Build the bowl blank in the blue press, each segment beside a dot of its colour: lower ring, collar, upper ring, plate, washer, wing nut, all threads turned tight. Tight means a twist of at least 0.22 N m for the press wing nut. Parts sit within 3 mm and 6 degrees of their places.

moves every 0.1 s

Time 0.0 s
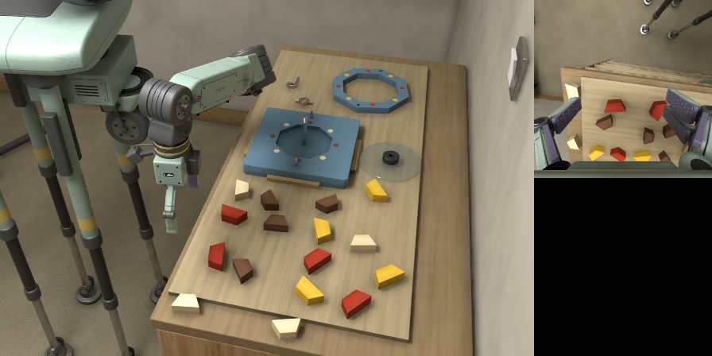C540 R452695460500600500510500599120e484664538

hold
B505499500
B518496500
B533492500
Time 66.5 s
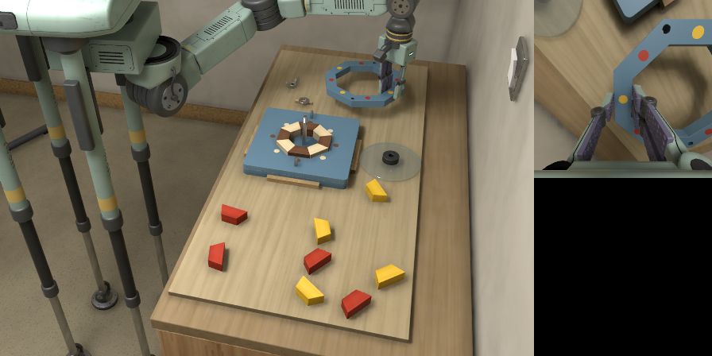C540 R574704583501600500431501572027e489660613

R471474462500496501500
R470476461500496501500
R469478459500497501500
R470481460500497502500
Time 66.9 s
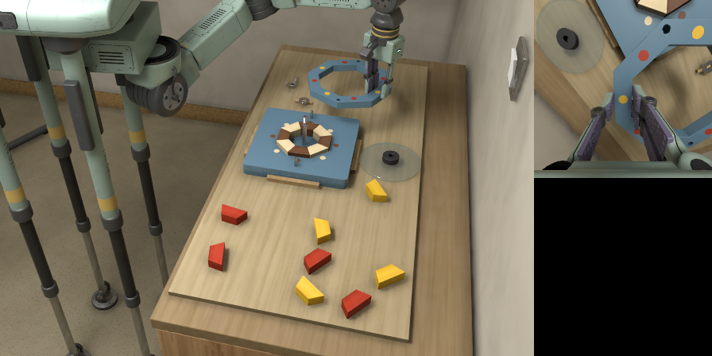C540 R563695569501600500427501569027e486653613

R469484459500496502500
R468486457500496501500
R468490457500496501500
R468494457499496501500
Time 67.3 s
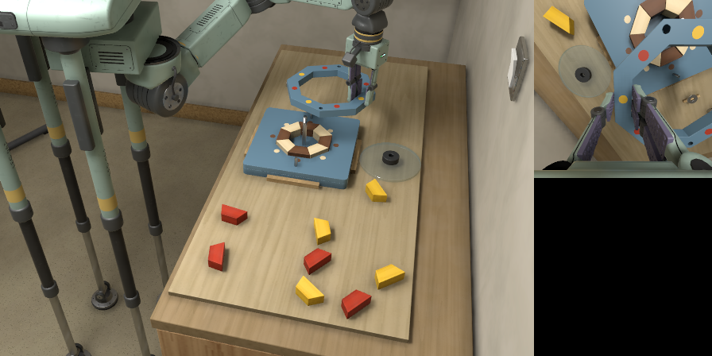C540 R548688549501600500423501563027e485647611

R468503457499497501500e502490491
R471512461500497501500e508501492
R478523470500497501500e514517496
R486530480e513520499
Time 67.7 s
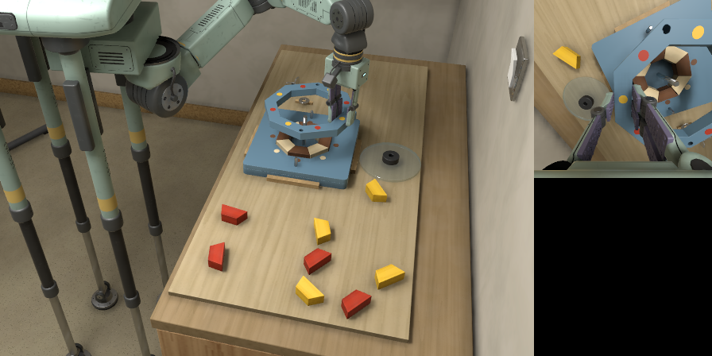C540 R536693533501600500420501559027e488648608

R493525490
R497515496
R499507499
R500505500
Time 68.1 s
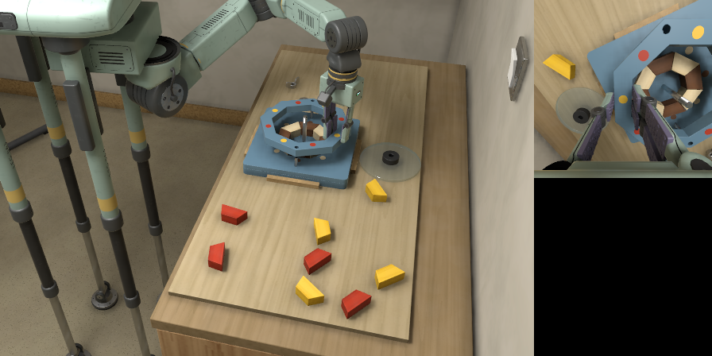C540 R535701530500600499419501559027e490652609

hold
hold
R500499500501500501500
hold
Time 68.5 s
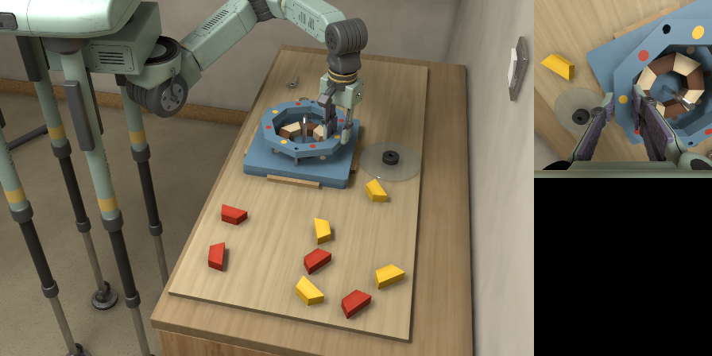C540 R535702530500600499419501559027e490652609

hold
hold
R499502501
R499504501
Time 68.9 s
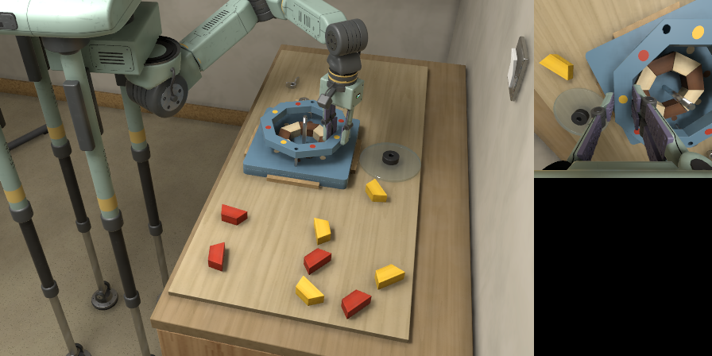C540 R535702531500600499419500559027e490652609

R499505501501499500500
R500505500
R500505500
R500505500
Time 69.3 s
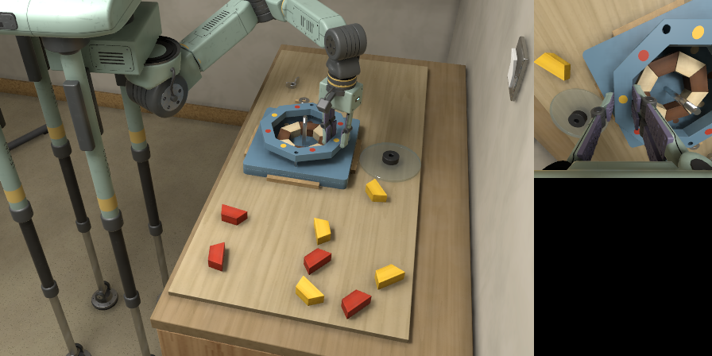C540 R535705531500600500419500559027e490653609

R500505500
R499506500
R499507500
R500506500500500501500
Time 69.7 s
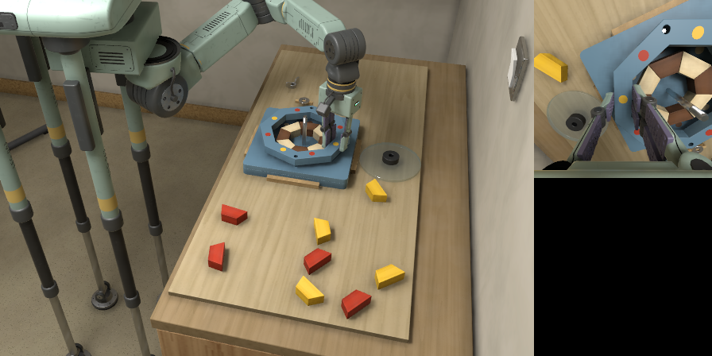C540 R534707531500600500419500559027e490654609

R500505500
R500504500
R500504500
R500503500
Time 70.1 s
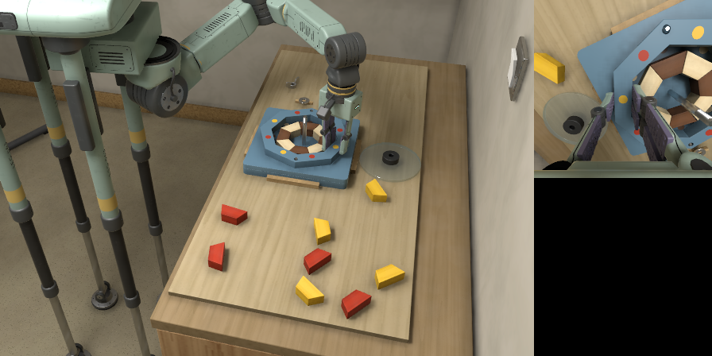C540 R535709531500600500419500559027e491655609

hold
R499501500
hold
hold
R500499500
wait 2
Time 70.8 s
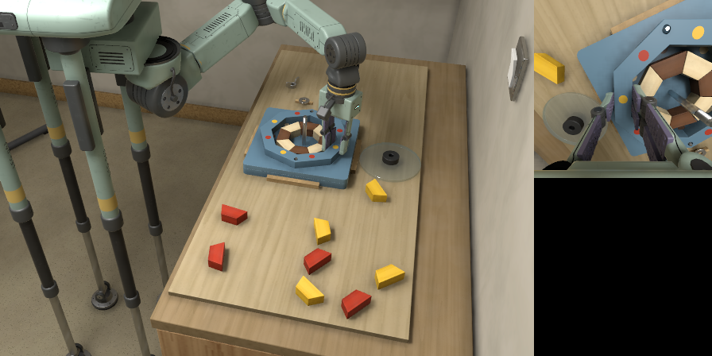C540 R535710531500600500419500559027e491656609

hold
R500500500500500500510
R500500500500500500507
hold
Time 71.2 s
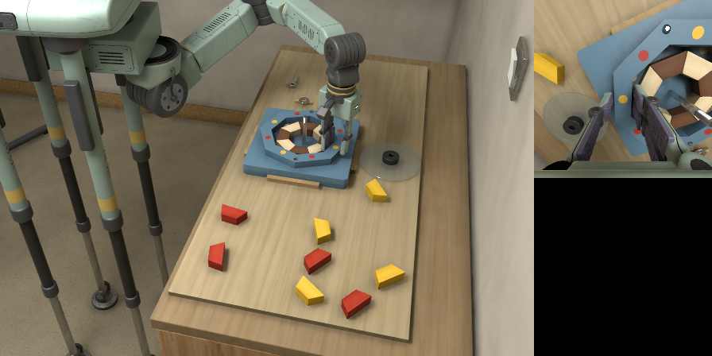C540 R534709531500600500419500559034e491656610

hold
hold
hold
R501493499500499500500
R503487496500496500500
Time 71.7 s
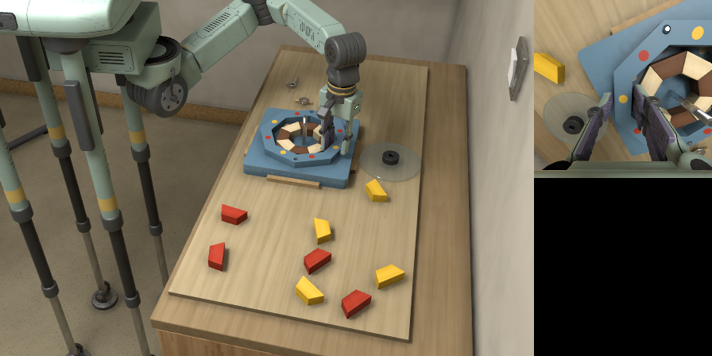C540 R535708530500600500419500558034e491655609

R509485486500487500500
R517487476500477500511
R523493466500469500500e523494466
R527500462500465500500e527503462
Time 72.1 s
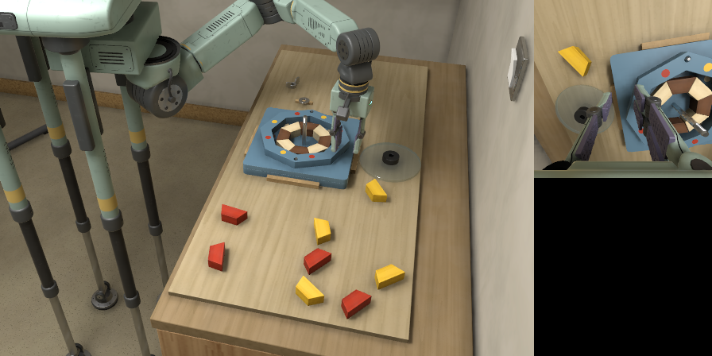C540 R540703523500600500407500538036e497651600

R528507460500463499500e526504459
R527511462500464499500
R522512468500470499500
R517512476500477499500
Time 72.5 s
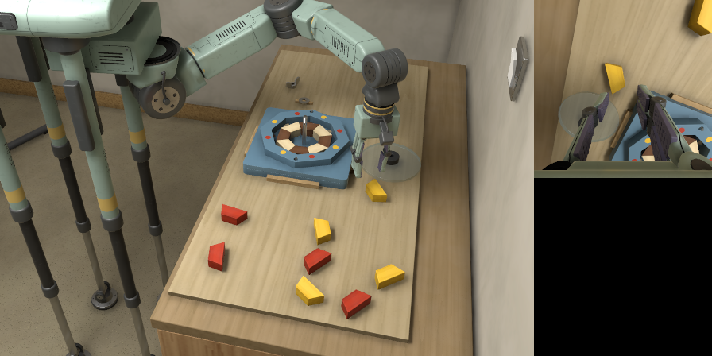C540 R552707506499600500402499482045e506652583

R510511486500486499500
R504509494500494499500
R502506498
R500504499
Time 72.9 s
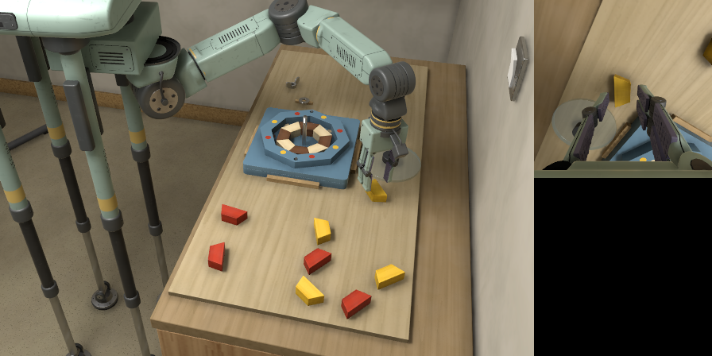C540 R555711502500600501405500469045e508653579

R500503500
hold
hold
hold
R501504500
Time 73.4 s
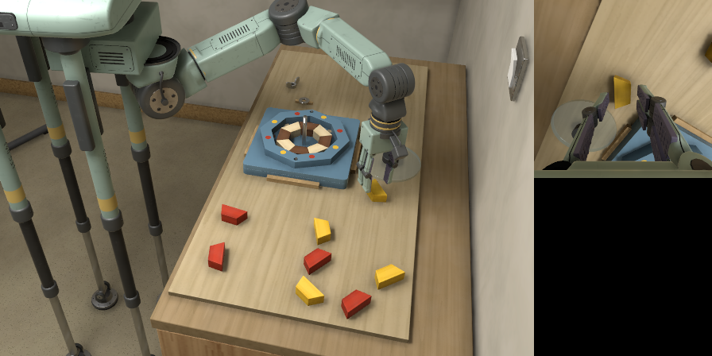C540 R555712502500600500405500469045e508654579

R501508501
R501511501499499501500
R500510500499499501476
R500508500500500500500
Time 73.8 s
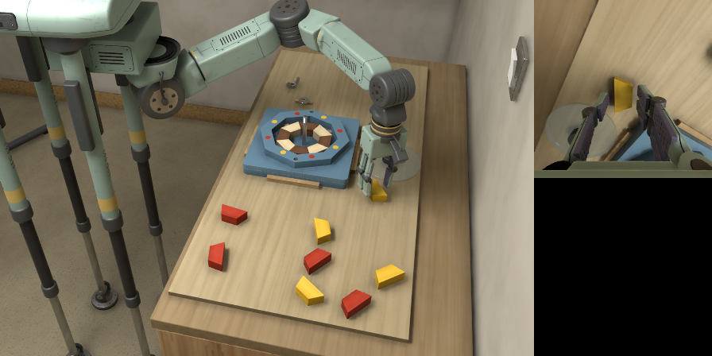C540 R555715502499600499405499468045e509656580

R500504500
R500501500
hold
hold
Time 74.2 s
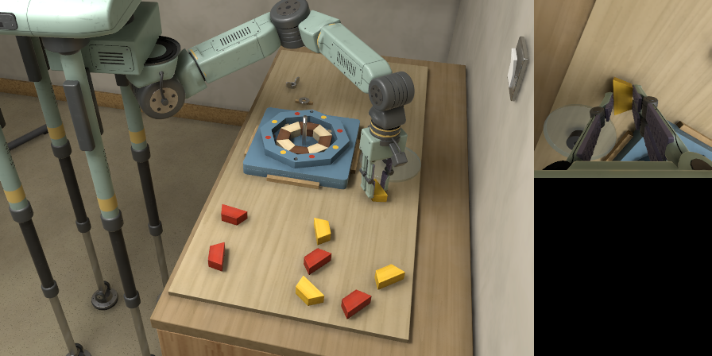C540 R555716502500600500405500469029e509656580

hold
hold
R498492502500499500490
R495482508500497500500
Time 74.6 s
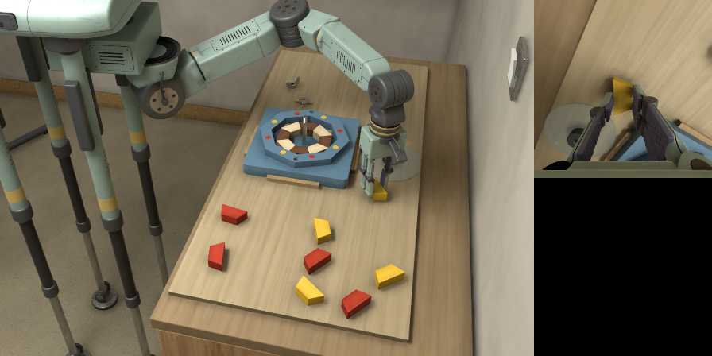C540 R555714503500600500405500468029e509655580

R488474522500493500500e488490522
R480472537500488500500e483496536
R474472548500484500500e474494546
R471476553500483501500
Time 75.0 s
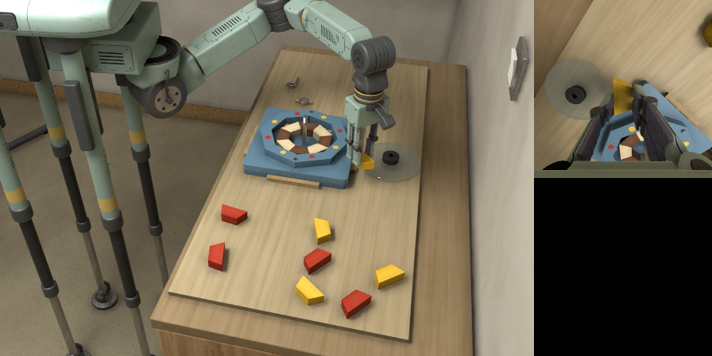C540 R546703519501600499413501451029e501652593

R469480556500482501500
R469484555501482502500
R469487556501481502500
R471491554500482501500
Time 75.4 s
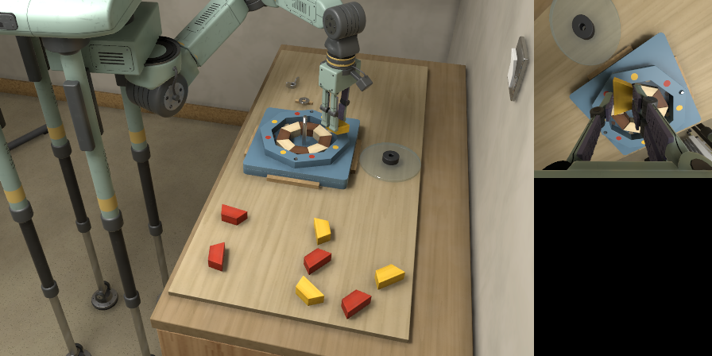C540 R533696542501600499429500430029e483647613

R474498548500484501500
R478503539500487501500
R486507523501492501500
R494508511
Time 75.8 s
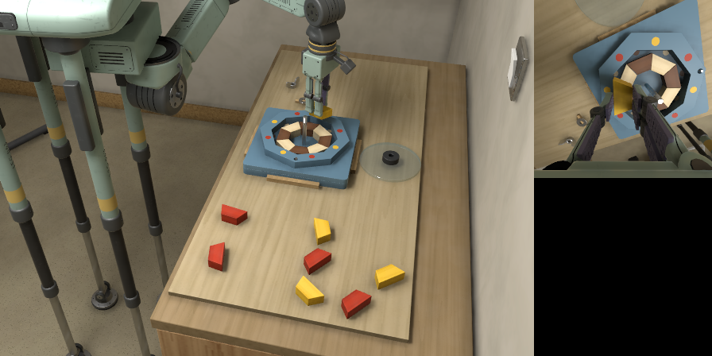C540 R525698555500600500441500419029e467648624

R499508503
R500505501500499500500
hold
hold
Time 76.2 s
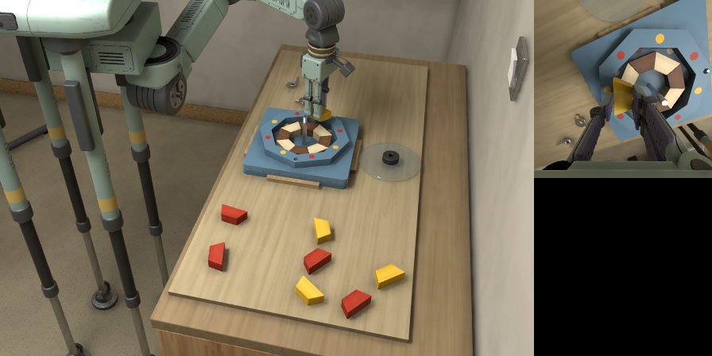C540 R525699556500600500442500419029e467648625

R500501500
hold
R500500500
hold
R500502500
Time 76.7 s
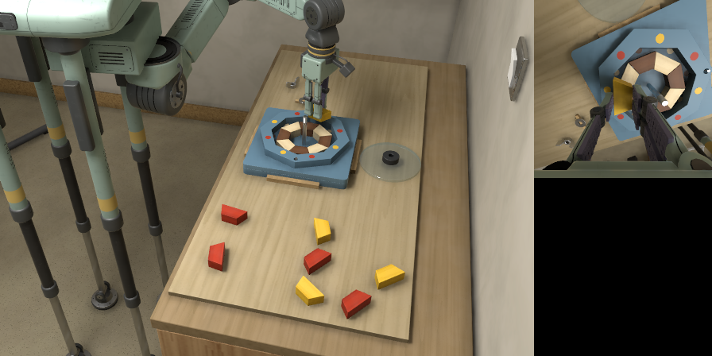C540 R525700556500600500442500419029e467648625

R501505500499501500500
R501509500
R500510501
R500510501
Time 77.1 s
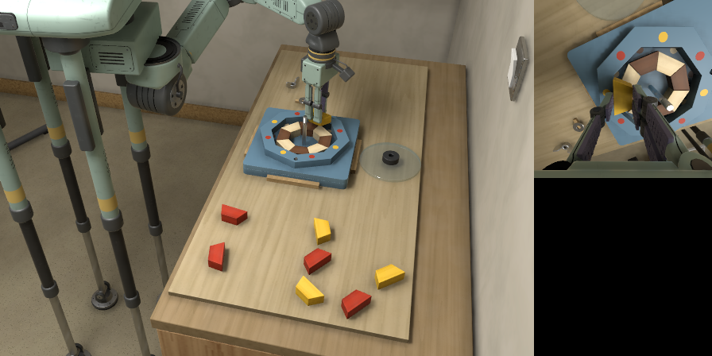C540 R525703556500600499441499419029e467650625

R500509500
R500508500
R501506501
R501503501500500500510
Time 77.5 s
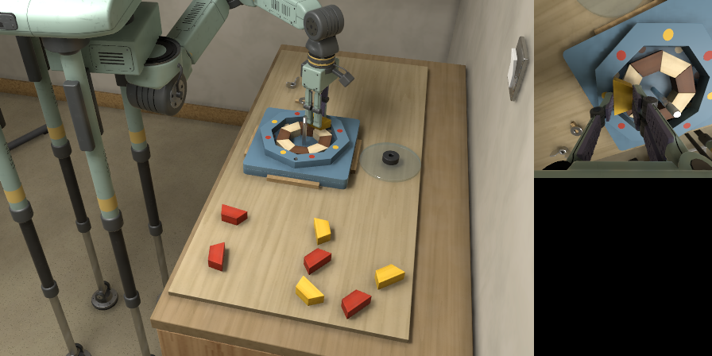C540 R525706556500600499441499419029e467652626

R500501500500500500507
hold
R500500500
hold
hold
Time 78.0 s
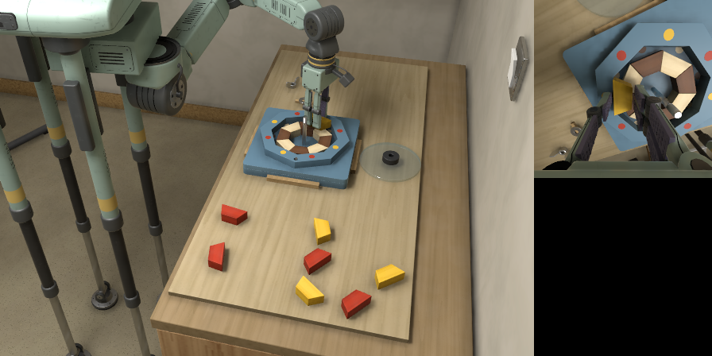C540 R525707556500600499441499419036e467652626

R500489500
R499477498500501500509
R493464488500504500500
R485459474500507500500e508483487
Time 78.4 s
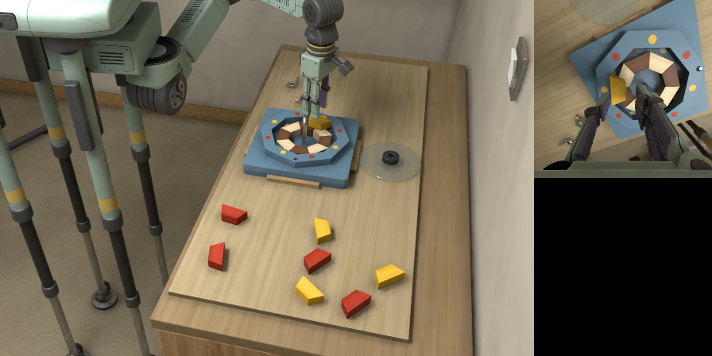C540 R523695553500600499438499422044e467648624

R477467458501511500500e523494483
R471481447501514500500e531497479
R468492441500516501500
R467499441500516501500e536497469
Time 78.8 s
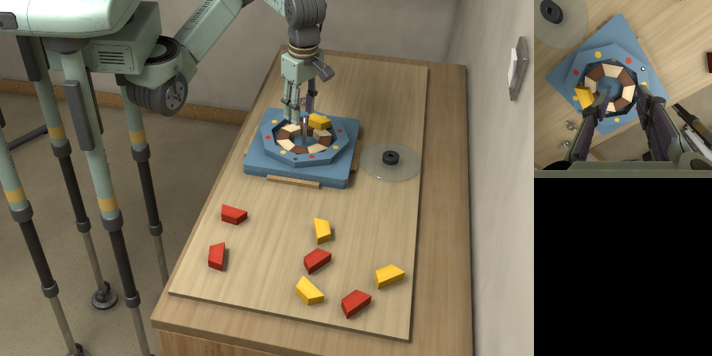C540 R513688534500600500425500434045e478644615

R466505440500516500500e542504463
R467508440499516500500e541503457
R467511440499516501500e543508450
R466513440499516501500e540506444
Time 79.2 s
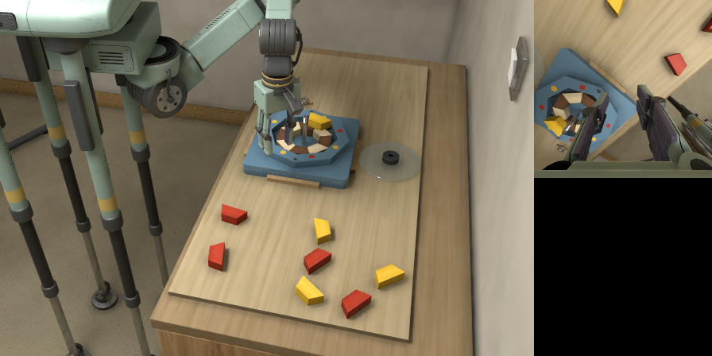C540 R497691505500600500410500456045e495645597

R466515440500516500500e536506439
R467516441500515500500e532509433
R467518441499515500500e526510432
R468519441499516500500
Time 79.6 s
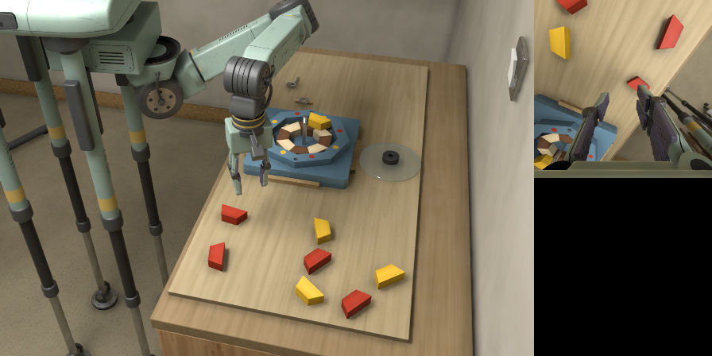C540 R485697483500600501403501474045e509648569

R469520443499515500500
R469522444499515501500e509520431
R472522449499514501500e506527435
R477522457499512500500e500520448
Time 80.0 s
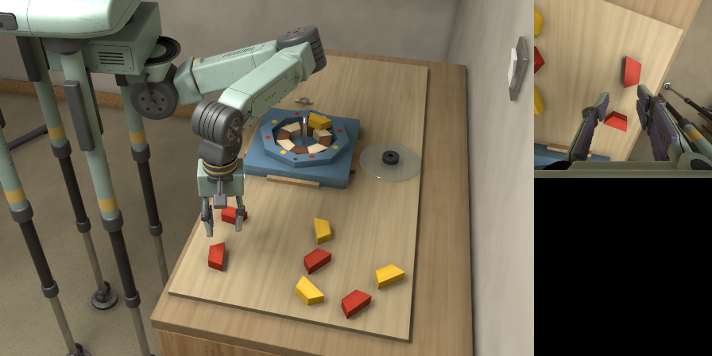C540 R472706460500600501400500496045e512654540

R485516472499507499500
R492510486499504500500
R498507495
R500505498
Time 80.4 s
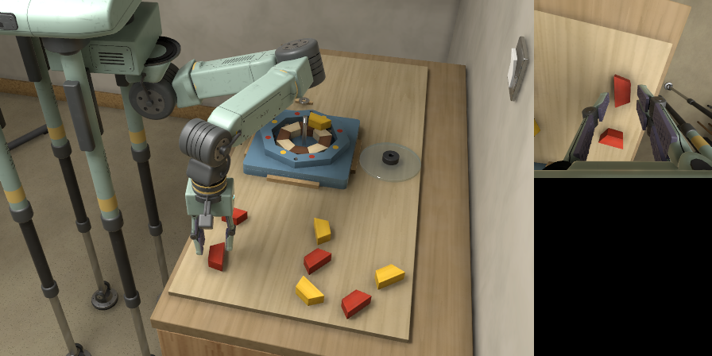C540 R468711452500600501400500504045e511657531

hold
hold
hold
R501505500
R501509500
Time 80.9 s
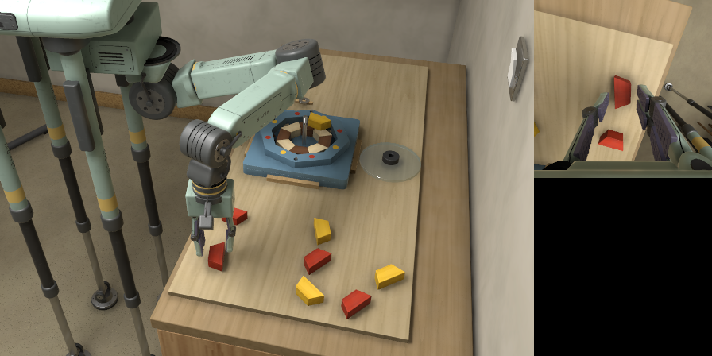C540 R468712452500600500400500504045e512657531

R501511500500499500500
R500511500500499500476
R500508500
R500505500
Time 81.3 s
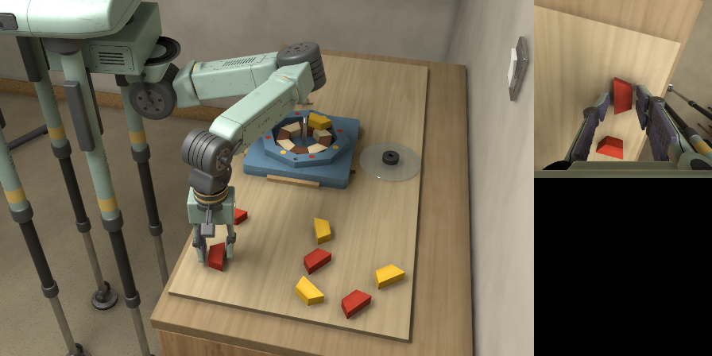C540 R468716452500600500400500503043e512659531

hold
hold
hold
hold
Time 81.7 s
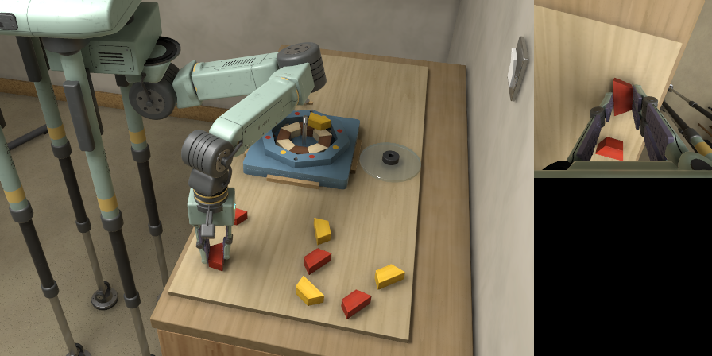C540 R468717452500600500400500503029e512659531

hold
R502495503500502500500
R505489508500504500500
R514485521500510500500
R523484534500518500500
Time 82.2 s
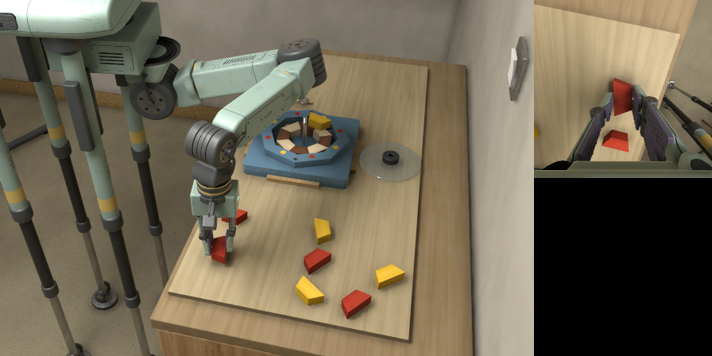C540 R471713456500600500401500510029e513658536

R530484545500523500500
R534484551500527500500
R535485553501528500500e499505563
R536487554501528500500e492499564
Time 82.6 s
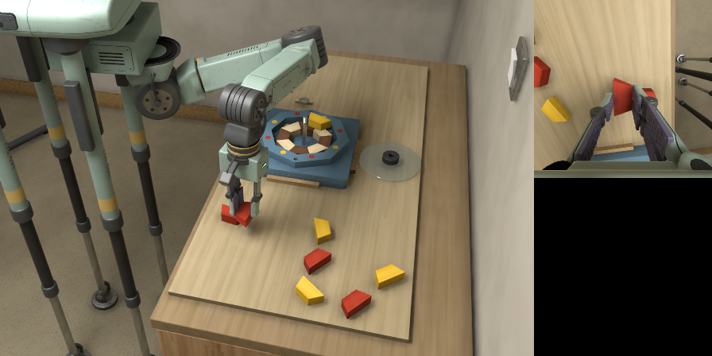C540 R484706477500600499411500546029e515662561

R536488555501528500500e484492566
R537488556501529500500e477488566
R537489555501529499500e474492560
R537489555501529499500e471495556
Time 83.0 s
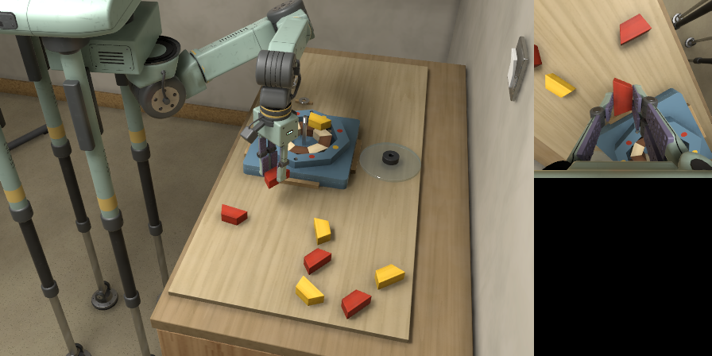C540 R498702497500600499434501575029e506659589

R536492554501528500500e469495549
R535493552501527500500e469496543
R531495546501524500500e473497534
R525498537501519499500e478497525
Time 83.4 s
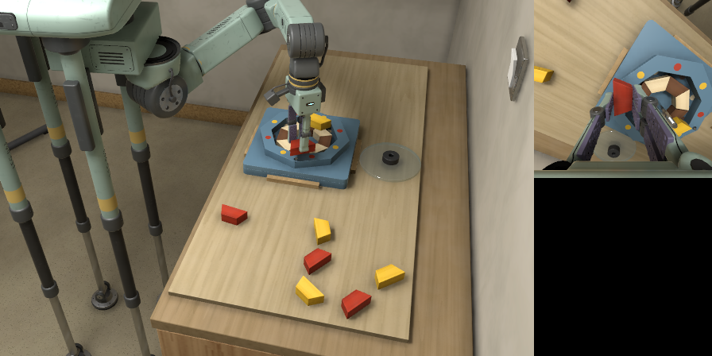C540 R513698520500600499468501595029e493658608

R515501523501512499500e484494515
R508503512501507500500e490493507
R503504504e496496502
R501504500
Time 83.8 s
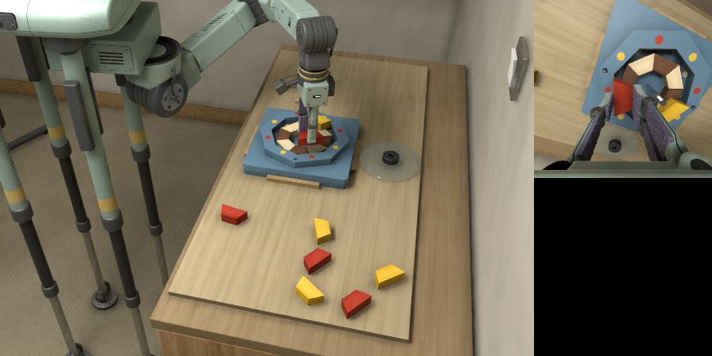C540 R518699529500600500484500599029e489656612

hold
hold
hold
R500505500499500499500
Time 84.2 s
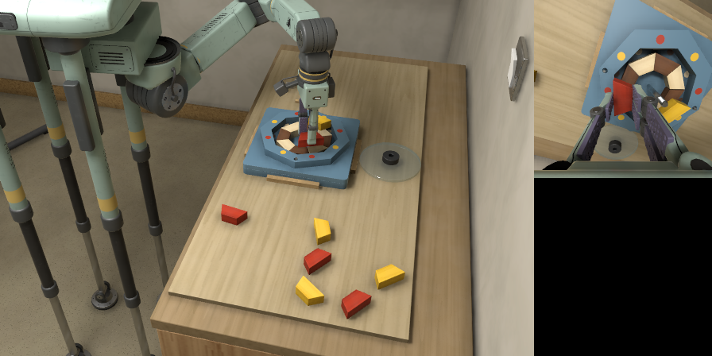C540 R518700529500600500484500599029e489656612

R500509500
R500511500
R500510500
R500510500
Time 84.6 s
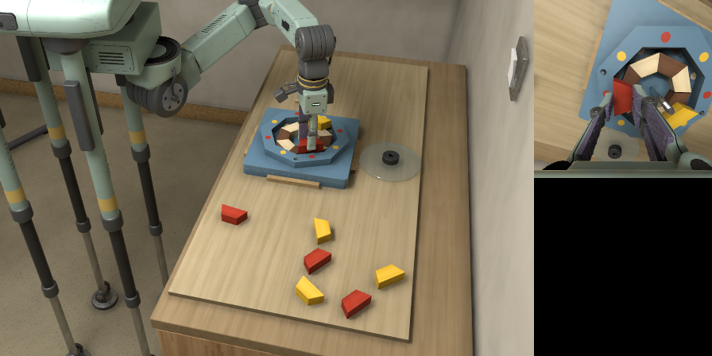C540 R518704529501600500484500599029e489659613

R500509499
R500506499
R500504499500500500510
R500502500500500500507
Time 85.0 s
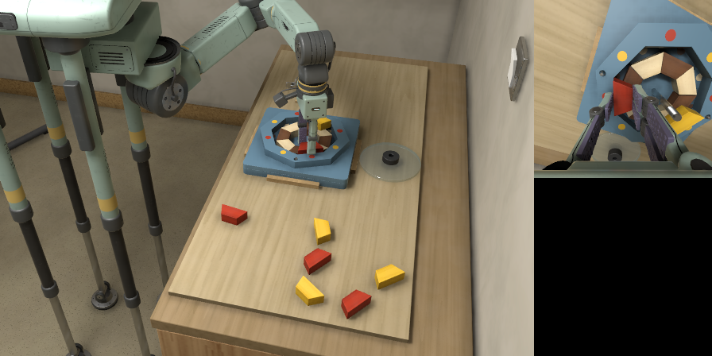C540 R518707528501600500484501599033e489660613

hold
hold
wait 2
R498492498500501500500
R494485493500503500509
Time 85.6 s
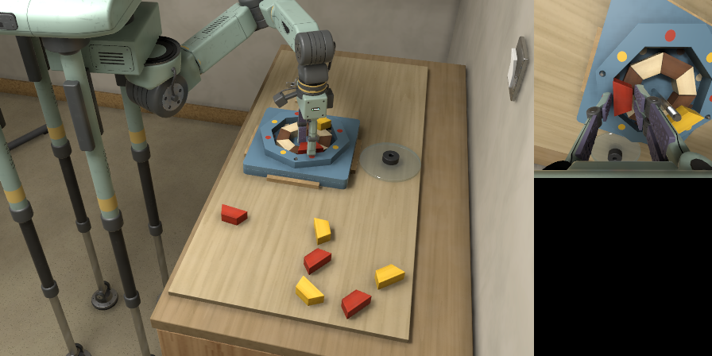C540 R518707529501600500484500599036e489660613

R481483480500507500500
R468486466500511500500
R459491457500514500500
R456497454500516500500
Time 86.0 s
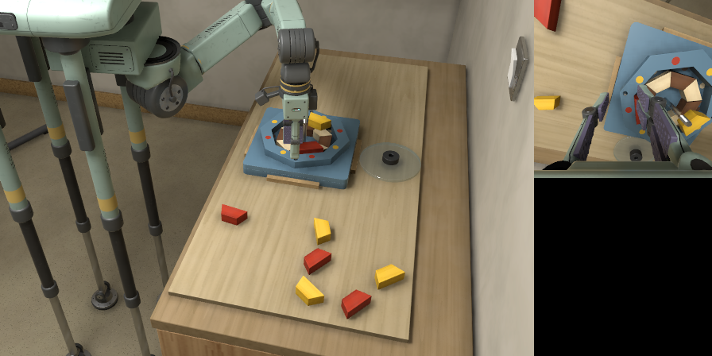C540 R509700518501600500496500600045e495654604

R455502454500516501500e522486458
R454506453500517501500
R455510453500517501500e525496446
R457513454500516501500e528509440
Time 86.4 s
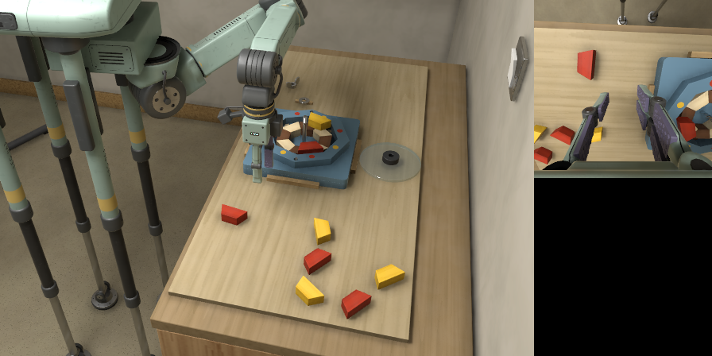C540 R490701499501600500520500598045e505650584

R462517460500513501500e523512444
R470519469499510501500
R482516482499506500500
R492512492499503500500
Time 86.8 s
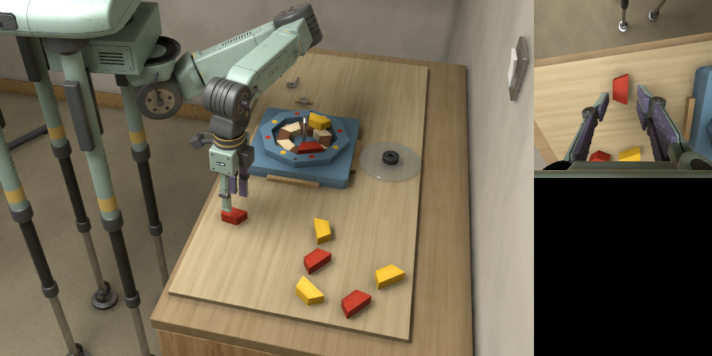C540 R475708483500600501537499593045e511653565

R498508498
R500505500
hold
hold
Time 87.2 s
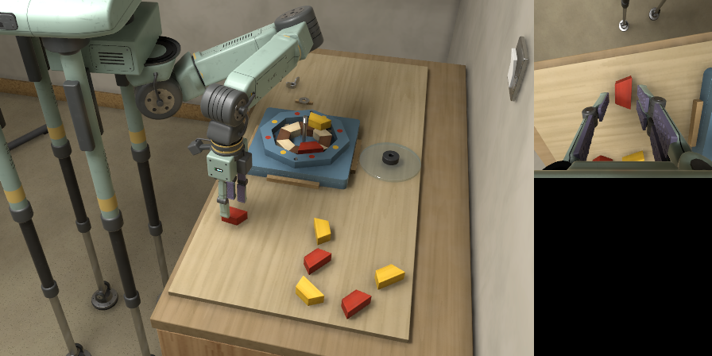C540 R474711482500600500539500592045e512654564

hold
R501504500
R501508500500501500500
R501511500
R500511500500500501476
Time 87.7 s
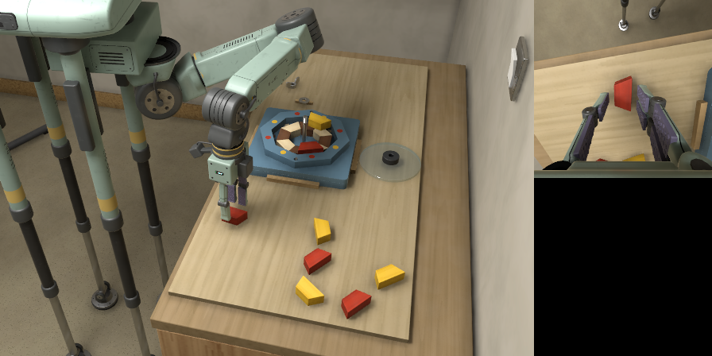C540 R474714482500600500539500592045e512655564

R500508500
R500504499500500500500
hold
R500500500
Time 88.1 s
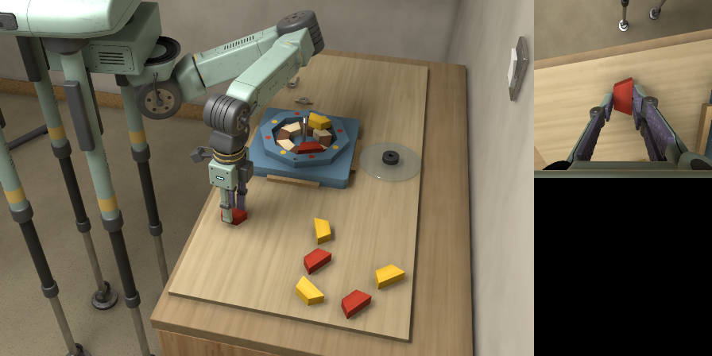C540 R474717482500600500539500592029e513656564

hold
hold
hold
hold
R502492504500499500500
